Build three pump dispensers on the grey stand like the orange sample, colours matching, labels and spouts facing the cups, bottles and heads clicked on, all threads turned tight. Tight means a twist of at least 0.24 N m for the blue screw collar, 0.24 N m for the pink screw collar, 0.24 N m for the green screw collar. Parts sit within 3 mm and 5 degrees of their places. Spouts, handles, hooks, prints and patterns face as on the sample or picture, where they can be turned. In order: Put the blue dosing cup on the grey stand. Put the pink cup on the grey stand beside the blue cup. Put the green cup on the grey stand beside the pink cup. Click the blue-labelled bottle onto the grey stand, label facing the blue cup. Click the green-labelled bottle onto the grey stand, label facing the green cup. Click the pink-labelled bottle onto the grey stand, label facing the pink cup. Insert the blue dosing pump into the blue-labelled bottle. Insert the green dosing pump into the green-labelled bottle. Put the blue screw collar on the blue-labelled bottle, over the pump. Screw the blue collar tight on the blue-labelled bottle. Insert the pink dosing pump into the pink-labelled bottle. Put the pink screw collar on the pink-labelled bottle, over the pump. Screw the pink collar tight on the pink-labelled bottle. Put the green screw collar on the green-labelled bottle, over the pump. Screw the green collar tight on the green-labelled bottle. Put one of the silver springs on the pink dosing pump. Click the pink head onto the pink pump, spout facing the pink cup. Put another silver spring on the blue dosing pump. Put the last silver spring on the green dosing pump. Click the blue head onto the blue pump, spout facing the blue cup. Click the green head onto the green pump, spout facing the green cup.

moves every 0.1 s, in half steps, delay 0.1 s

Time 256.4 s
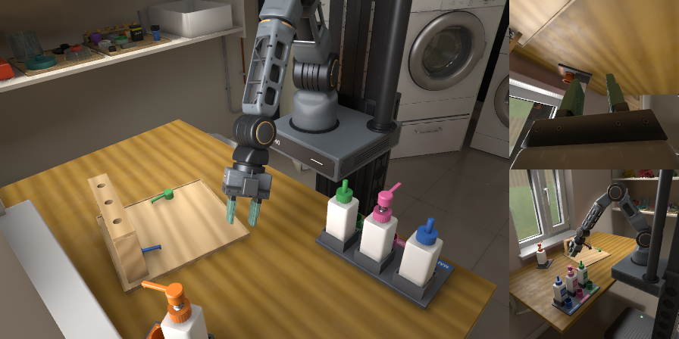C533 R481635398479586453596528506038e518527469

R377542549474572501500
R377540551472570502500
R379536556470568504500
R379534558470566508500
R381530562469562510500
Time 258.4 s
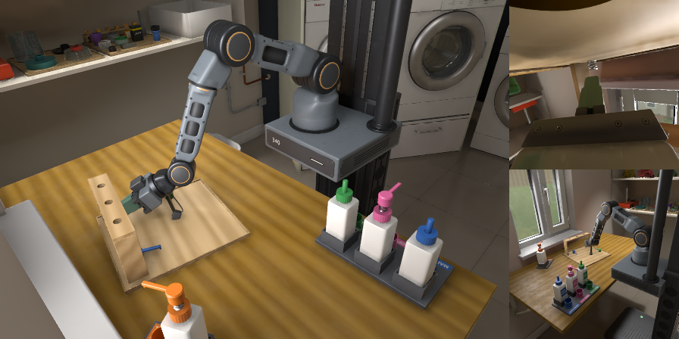C533 R400654436414548481521499402000e480557470

R462502492500500502500
R462500492
R464502492
R466502494
R470504494
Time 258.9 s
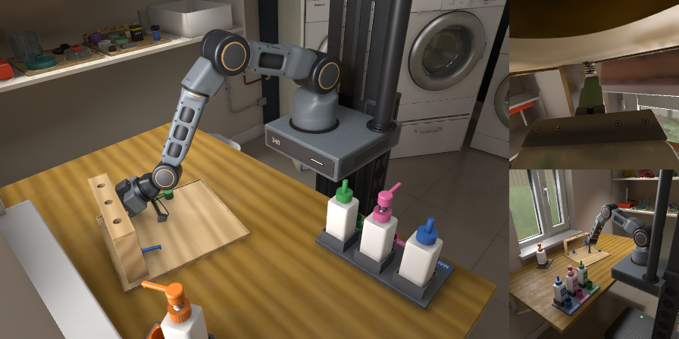C533 R391654433414547481521499402000e477563471

R482508495
R494510498
R500506500
hold
hold
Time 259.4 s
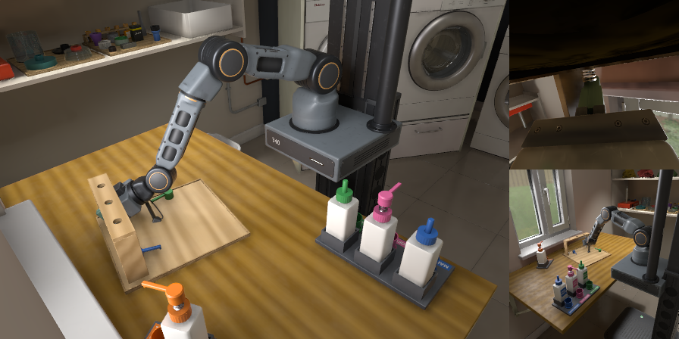C533 R388656433414547481521499402000e475566471

R506500500
R512500503
R518500505
R522502505
R526502505
R528502506
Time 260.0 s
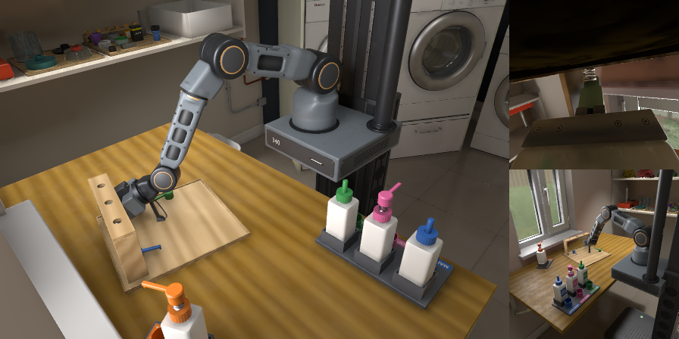C533 R391656434414547481521499402000e476565470

R526502505
R526502505
R526502505
R526502505
R526502505
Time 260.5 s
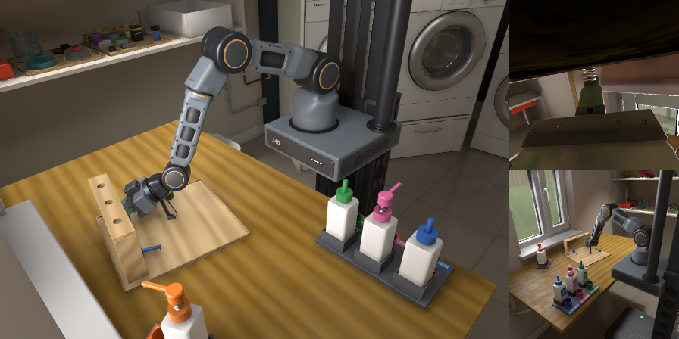C533 R398656435414547481521500402000e478561470

R526500505
R520492505
R514486503
R506488502
R502494500
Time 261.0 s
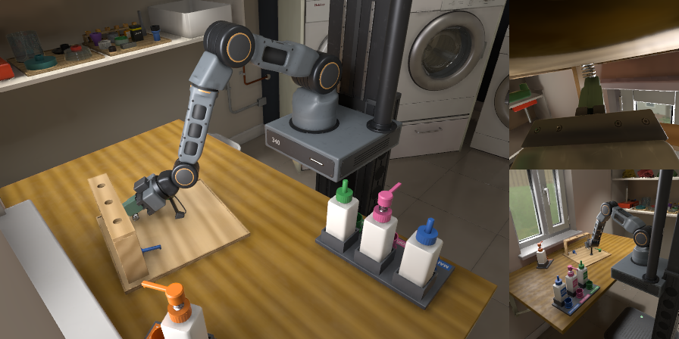C533 R403654436414547481521500402000e480557470

hold
hold
R508490496
R519480489500498500500
R532478464500492500500
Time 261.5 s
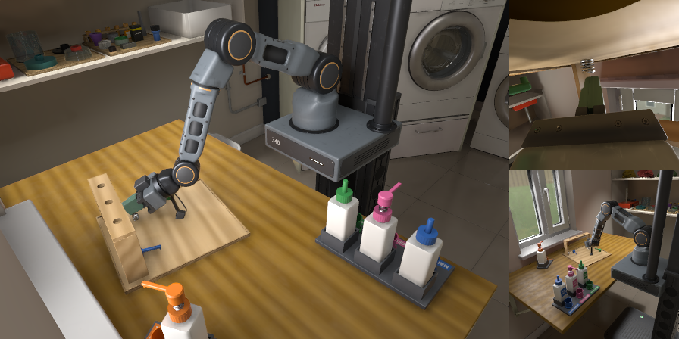C533 R404653436414547481521500402000e481556470

R543488438500484502500
R551494411498478504500
R556498397496472506500
R558498391496470508500
R558500393498472508500
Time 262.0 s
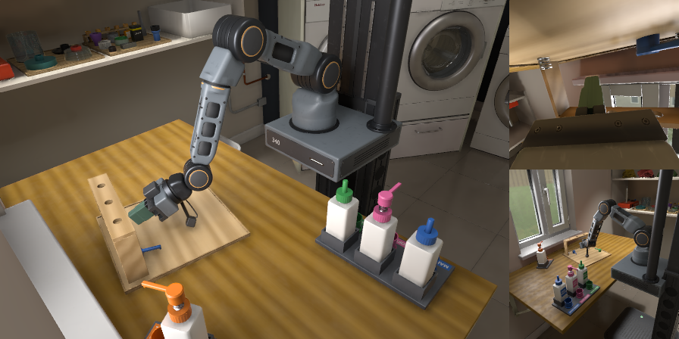C533 R415650419417545468536499407000e487554463

R553502403498476508500
R544506420496480508500
R529514447496488506500
R513524475
R505518490
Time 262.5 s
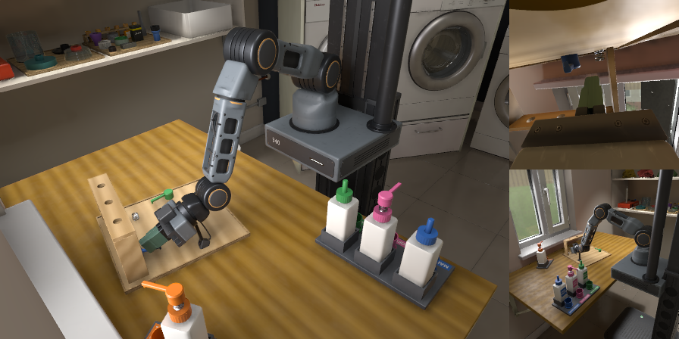C533 R428651397422538451553499415000e493559454

hold
hold
hold
R488500495
R477502489
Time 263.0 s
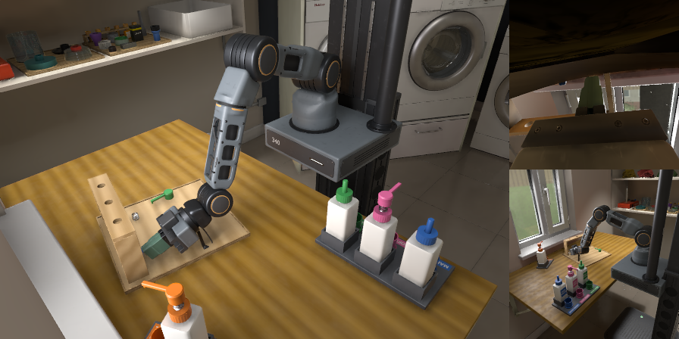C533 R428654395422538451553499415000e493561453

R471502482
R471502482
R471500482
R471504482
R475502483
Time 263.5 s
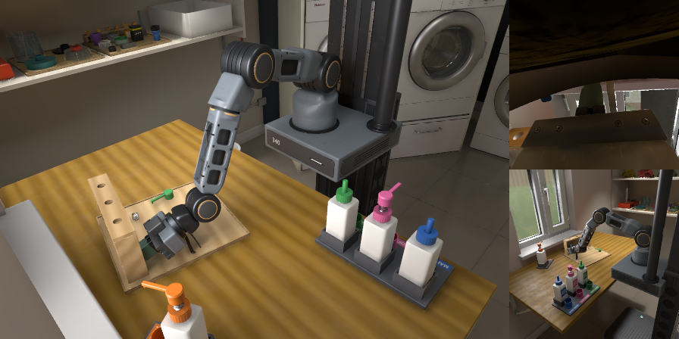C533 R421654391422538451553499415000e491566453

R479502485
R486504491
R494508498
hold
R500502500
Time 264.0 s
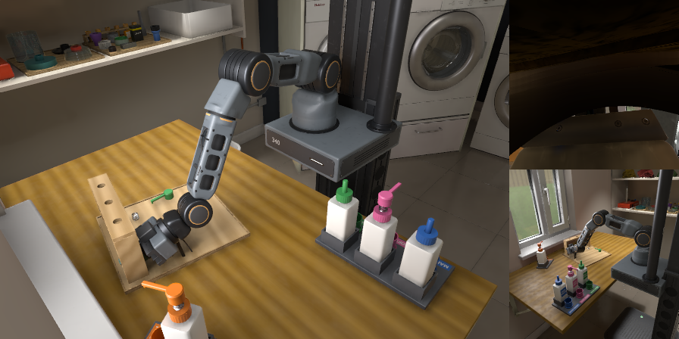C533 R417655388422538451553499415000e489570453

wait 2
R504502502
R510502507
R517502511
R521502513
R523502515
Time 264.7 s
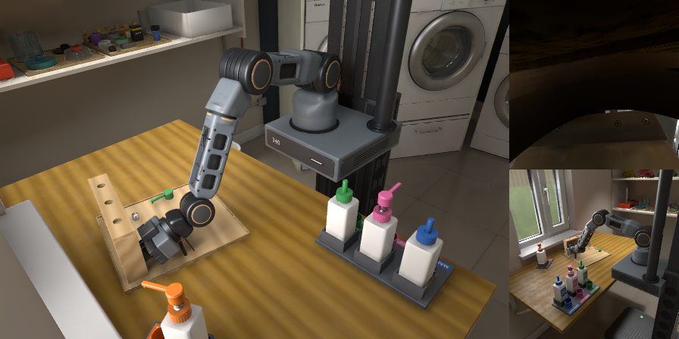C533 R419655390422538451553499415000e490569453

R525502515
R525502515
R525502513
R523502515
R525502515
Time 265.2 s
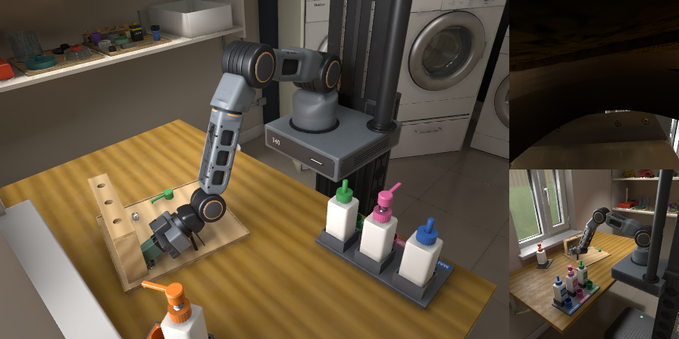C533 R425655393422538451553499415000e492565453

R525502515
R523500515
R519494513
R514488509
R508488504
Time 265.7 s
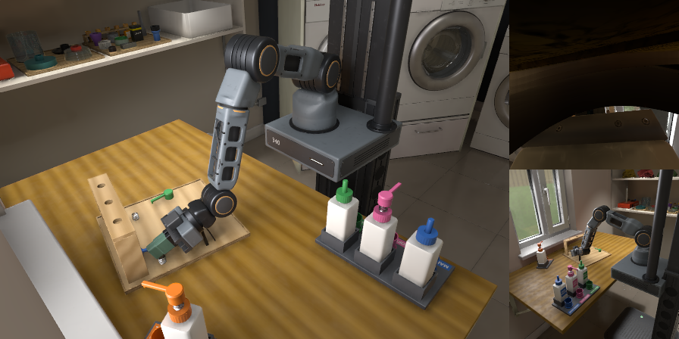C533 R431655397422538451553499415000e494561453

hold
hold
hold
R496486504504498500500
R491474510510496503500
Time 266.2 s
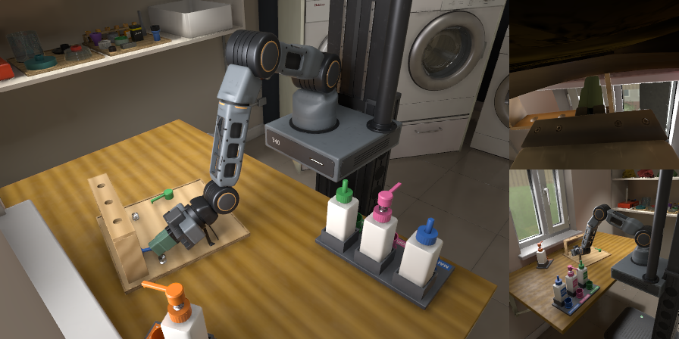C533 R432654398422538451553500415000e494560453

R489478517522488503500
R489494521538478504500
R489504521554468507500
R491510520564458509500
R493510520566452510500
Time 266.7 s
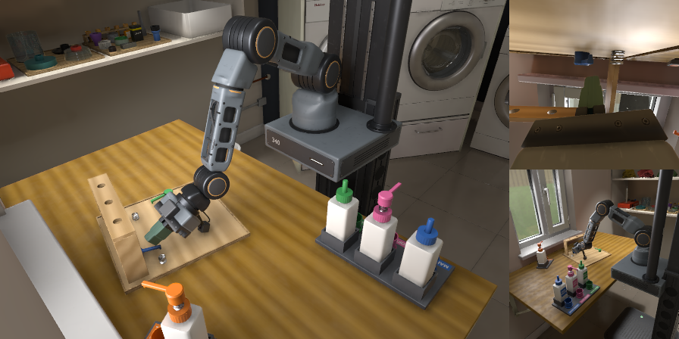C533 R429651403429550451567527431000e493553458

R491510522566448510500
R491508524563444511500
R489508527561442511533
R484506531561440511500
R482506535561438511500
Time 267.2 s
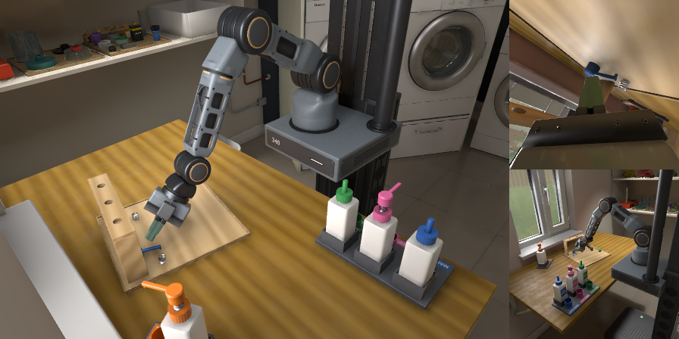C533 R427653409447572455582558495000e490549464

R480508537559434511500
R478508539560432509500
R474508545558432507500
R473506547556430505500
R469506550556428503500
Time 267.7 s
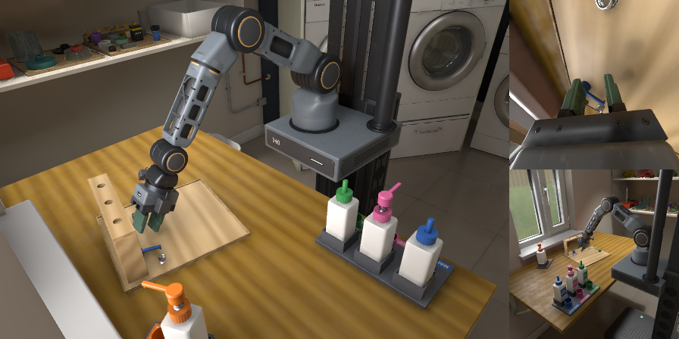C533 R421655419463588471557547568033e486549469

R465504554556428503500
R463504558554432499500
R463502558548438497500
R467502552536456496500
R472502545522476497500
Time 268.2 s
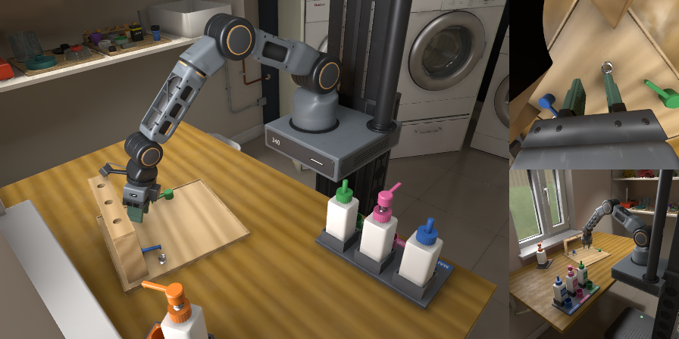C533 R412656433474596495503506600033e480554472

R483500527510490499500
hold
R500500500
hold
R500502500
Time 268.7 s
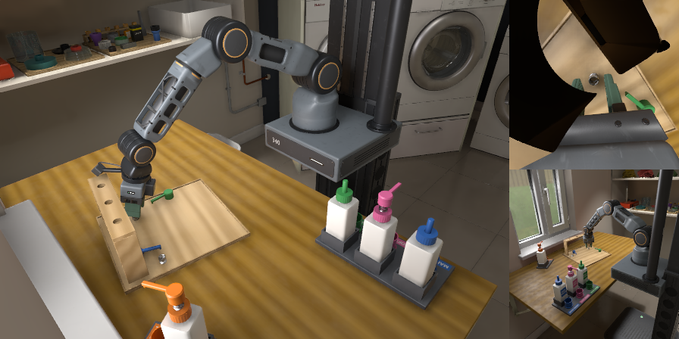C533 R409656438475597499496500600033e478556474

R498512498
R494522498500500500497
R492526500
R494522502
R496512500500500502497
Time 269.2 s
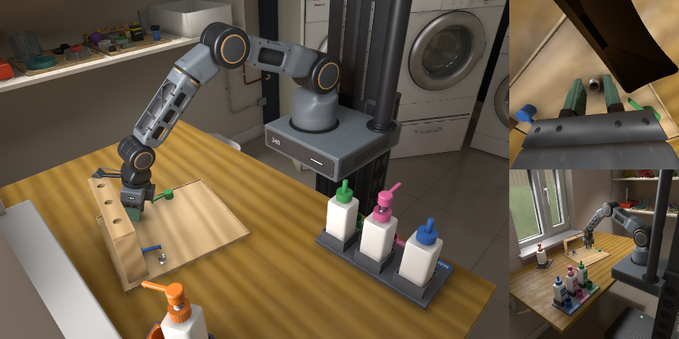C533 R408660438475597499496500600030e477559473

hold
R500500498500500500497
hold
R500500500500500500497
hold
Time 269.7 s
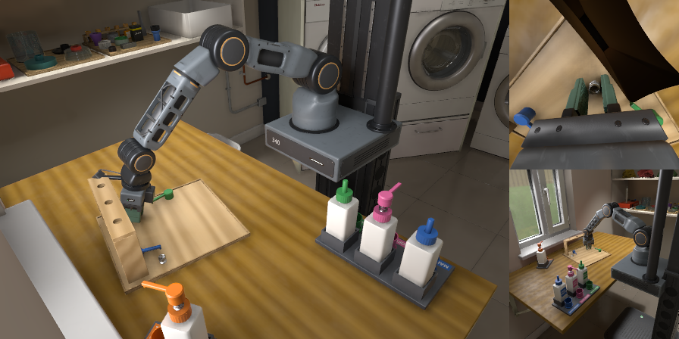C533 R408661438475597500497500600021e476561473

R500500500500500500497
hold
R500500500500500500497
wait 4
R508482500
R520464495
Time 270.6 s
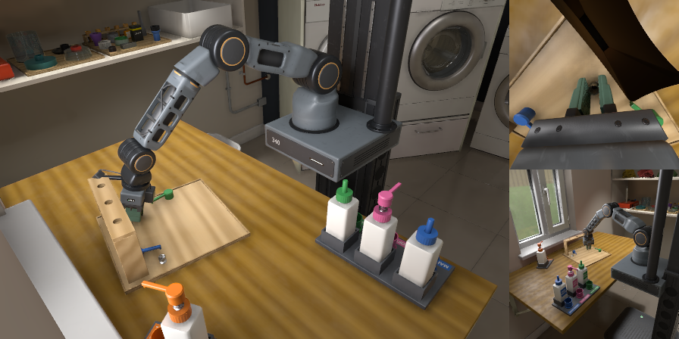C533 R408661438475597500496500600017e476560473

R547454481500494500500
R576456466500490498500
R597458449502480496500
R606462438504472494500
R608466430504464494500
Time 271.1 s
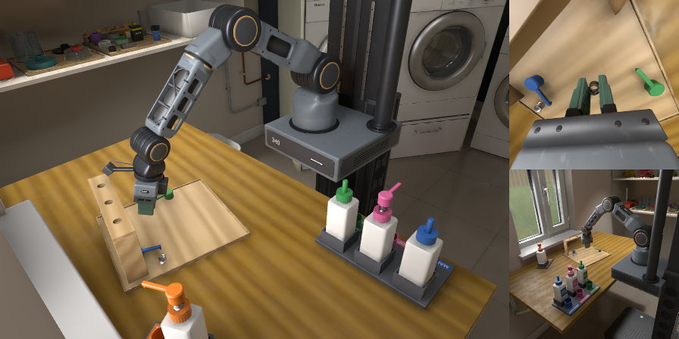C533 R422651432476597498489499599017e485548471

R608466428502460494500
R608466430502458494500
R608466432502458492500
R610466434502458494500
R612466434502456494500
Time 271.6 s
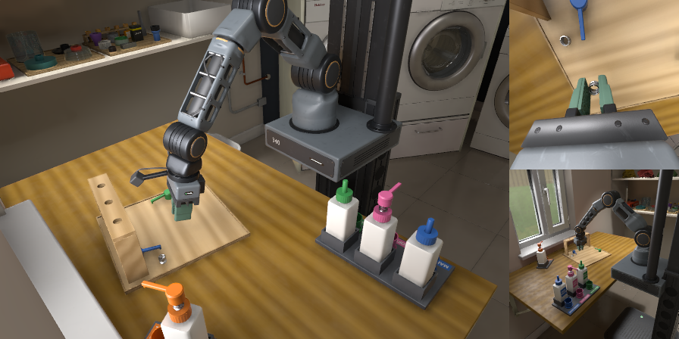C533 R450642414482598493456498590017e500538466

R615466438502456494500
R615466442500456496500
R617466448498458496500
R617466450498458496500
R619466454498456496500
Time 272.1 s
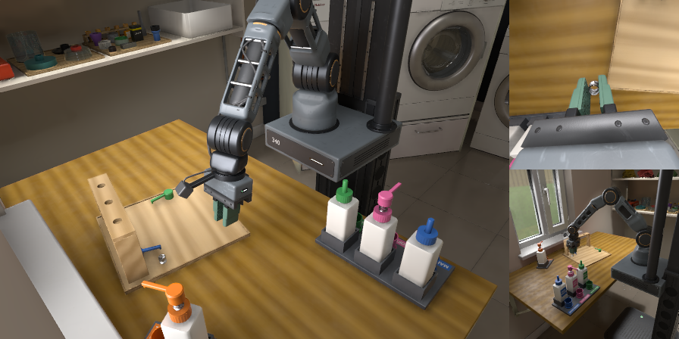C533 R479633399489599488425499566017e515532464

R621466456498456498500
R622464463496458498500
R624464467496458498500
R624466471496458498500
R626466473496458500500
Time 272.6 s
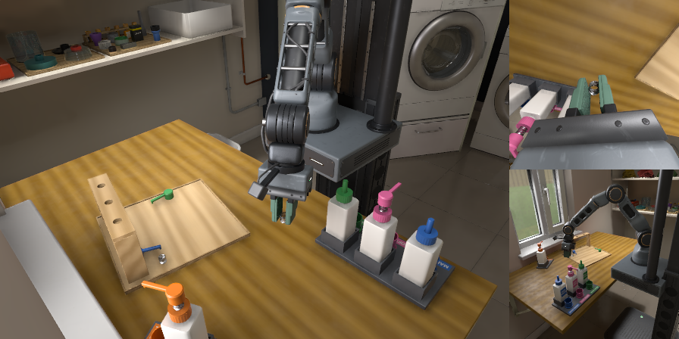C533 R510624389496598483406502534017e528527465

R626466475494460500500
R625466477494460500500
R625468479494460500500
R625468481494460502500
R623466479494466502500
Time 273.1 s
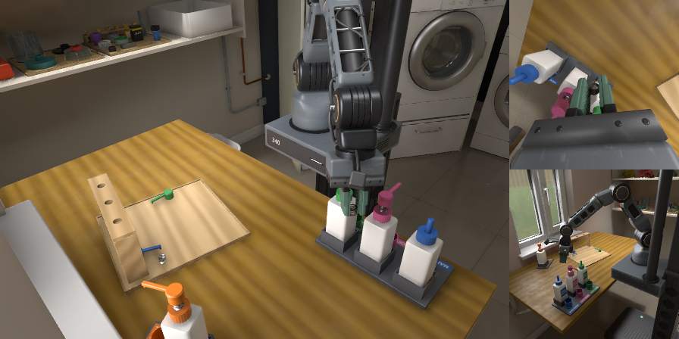C533 R543616383502598478400502497017e540525467

R619468476494474500500
R604480474496484500500
R581494476498490500500
R549512485
R522526493
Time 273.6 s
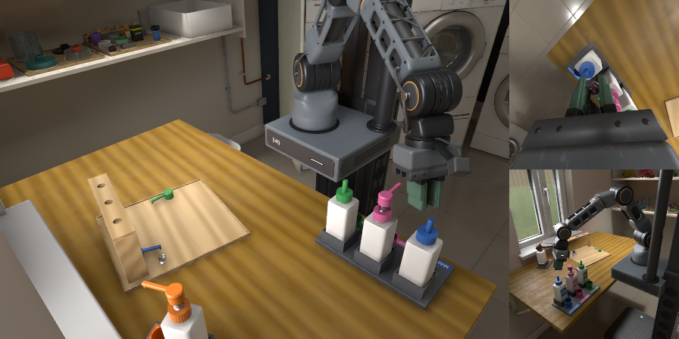C533 R571610377506597475403500477017e549528464

R506522498
R502510500
hold
R498500500
hold
